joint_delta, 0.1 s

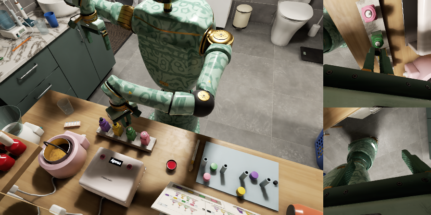R joints 148 74 -98 141 -99 129 -156, 289 -281 284, 0 0 -100, 0 -100 0, 110. L joints 97 17 -80 90 127 -122 6, 517 45 141, 1 0 -100, 95 -31 1, 13. Torso joints 252. Base. Camera 792 431 805, -50 -36 -79, -54 84 -4

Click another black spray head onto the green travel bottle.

L490507501501489503491487 B500500500
